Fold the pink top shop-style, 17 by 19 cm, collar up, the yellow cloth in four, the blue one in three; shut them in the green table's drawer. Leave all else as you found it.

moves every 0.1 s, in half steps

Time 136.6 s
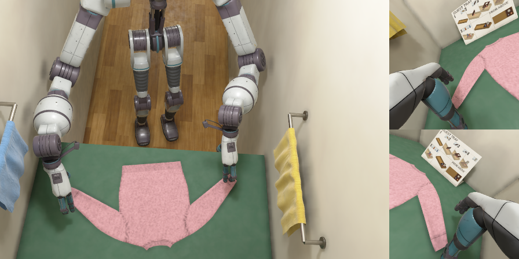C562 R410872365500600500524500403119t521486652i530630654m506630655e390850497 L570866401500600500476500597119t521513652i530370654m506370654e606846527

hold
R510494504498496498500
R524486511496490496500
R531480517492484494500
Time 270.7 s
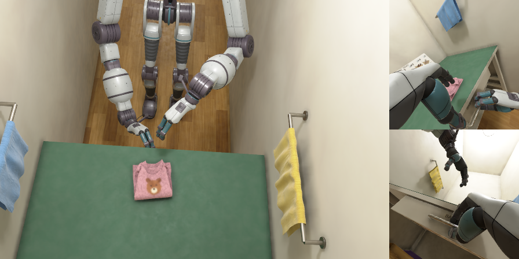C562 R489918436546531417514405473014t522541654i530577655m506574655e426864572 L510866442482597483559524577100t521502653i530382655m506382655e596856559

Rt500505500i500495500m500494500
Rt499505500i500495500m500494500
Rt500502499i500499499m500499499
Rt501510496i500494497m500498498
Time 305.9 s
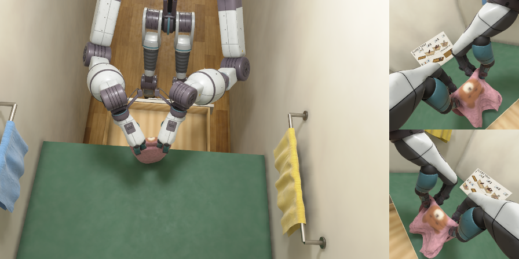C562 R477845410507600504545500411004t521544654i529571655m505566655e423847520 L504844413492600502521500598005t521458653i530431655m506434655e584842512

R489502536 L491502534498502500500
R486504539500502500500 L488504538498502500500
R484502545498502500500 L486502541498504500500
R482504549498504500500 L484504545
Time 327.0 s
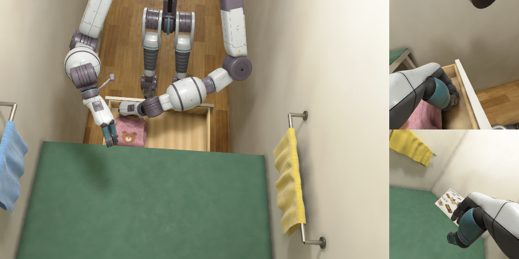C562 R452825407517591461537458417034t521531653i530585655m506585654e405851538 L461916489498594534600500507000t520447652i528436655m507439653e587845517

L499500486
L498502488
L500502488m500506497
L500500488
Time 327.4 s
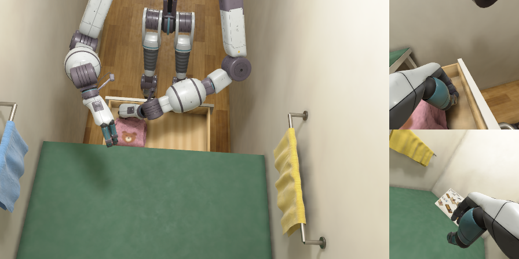C562 R452825407517591461537458417034t521531653i530585655m506585654e405851538 L461916486498594534600500507000t520447652i528436655m506439653e586845516

L498500488
L498500488
L498500488
L500498490
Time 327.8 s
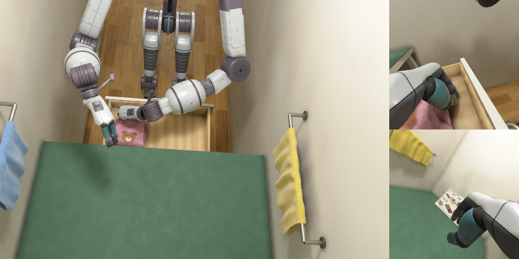C562 R452825407517591461537458417034t521531653i530585655m506585654e405851538 L460916483498594534600500507000t520447652i528436655m506439653e585844515

L502488502
L505476514e520492497
L506472512496494500500
L506472504490488498500
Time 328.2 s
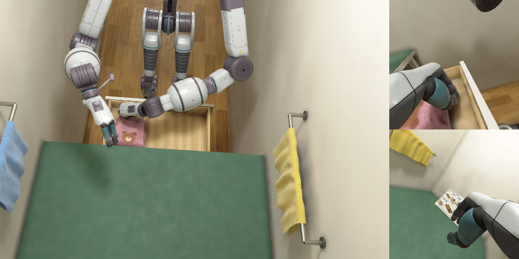C562 R452825407517591461537457417034t521531653i530585655m506585654e405851538 L461912485498595532600500509000t520447652i528436655m506439653e588843515

L506472500488484498500
L506470496486482497500
L506472492486480495500
L506470492484480495500i501516493m500505497
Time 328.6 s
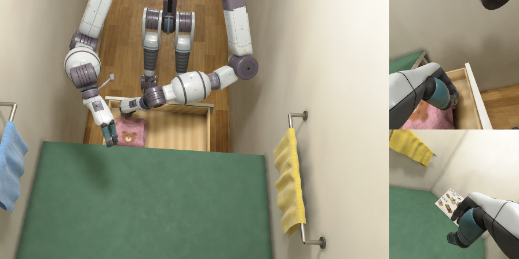C562 R452825407517590461537457417034t521531653i530585655m506585654e405851538 L462906484497597522598498522000t520447652i528436655m506439653e594843517

L506470488482480495500t503485494i501512495m500503498
L507470484482478495500t502493496i501507497m500500499
L507468482482476495500t501500499i500501499m500498501
L509468482480476493500t500502500i500499500m500497501
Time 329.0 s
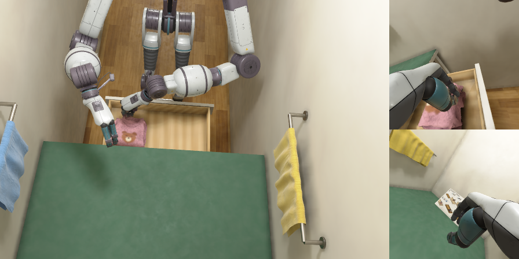C562 R452825407517590461537457417034t521531653i530585655m506585654e405851538 L464899480498600509592499538000t520448651i531436654m506438653e597844521

L511470480482474495500m500498501
L511472478484470497500
L513472477486468499500i500501500
L515472475490468502500t501496499i500504499m500502500
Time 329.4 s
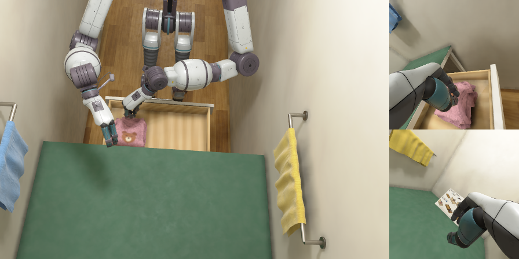C562 R452825407517591461537457417034t521531653i530585655m506585654e405851538 L467892474499600496580503560000t520450652i531435655m506436654e597848527

L517474473492468502500t502486495i499510496m500505498e495514520
L517476471490470500500t503484494i499511495m500506497
L517478471490470500500t502492497i499506498m500502499
L517480471492472502500t501501500i499500500m501499500
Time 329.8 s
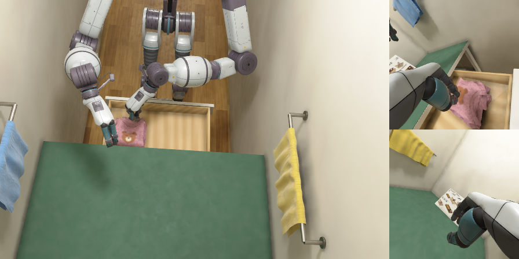C562 R452825407517591461537457417034t521531653i530585655m506585654e405851538 L471887468499600491566507575000t520447651i531437654m505438653e596851531

L517482471492472502500t501503500i499499500
L519484473492474500500i500499500
L517486473494476500500
L515488473494478500500
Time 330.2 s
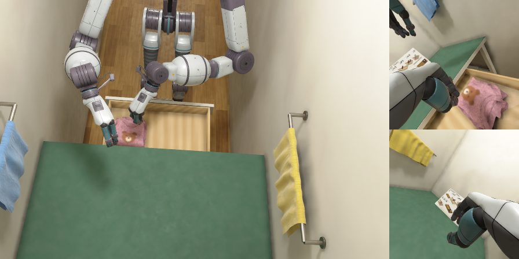C562 R452825407517591461537457417034t521531653i530585655m506585654e405851538 L475883461500599486550512586000t520450651i531435655m506437654e593854534

L515490475494480500500t500499500i500501500
L515490475494480502500t501495499i500503499m500501500
L515490475494480502500t502486496i499510496m500504498
L513492479494482500500t502484494i499511495m500505497
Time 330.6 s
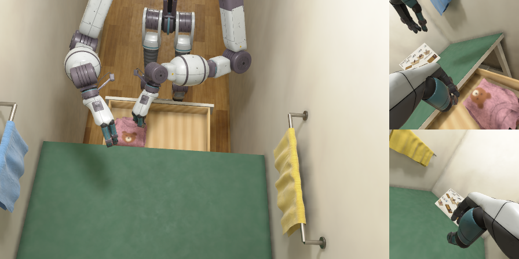C562 R452825407517591461537457417034t521531653i530585655m506585654e405851538 L478880455502598482535517592000t520447651i531436654m506438653e590856536

L509496486t501492498i499506498m500502499e494500498
L502500496t500501500i499500500m500500501e502496496
Lt500503501i500499501m500499501e502498498
R500500500
